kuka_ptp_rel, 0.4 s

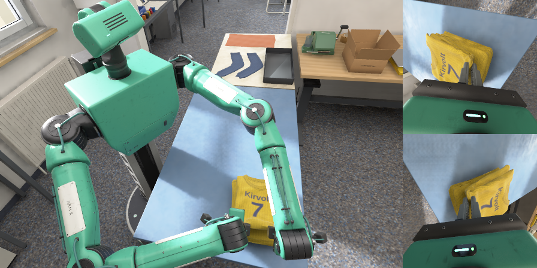R joints 67 23 -76 86 -85 77 -155, 578 15 113, -23 45 -86, -48 72 50, 7. L joints 89 -1 -117 43 105 -101 -105, 688 92 113, -32 39 -87, 48 -72 -50, 7. Torso joints 644. Base. Camera 761 -252 910, -54 44 -72, 70 71 -8

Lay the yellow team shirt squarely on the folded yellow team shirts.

R: PTP_REL {A1 -0.27, A2 0.11, A3 -0.03, A4 -0.67, A5 0.00, A6 -0.08, A7 -0.87}
R: GRIP(6.7)
L: PTP_REL {A1 -0.85, A2 -1.14, A3 -0.03, A4 -2.39, A5 -0.34, A6 -0.09, A7 -1.02}
L: GRIP(7.1)
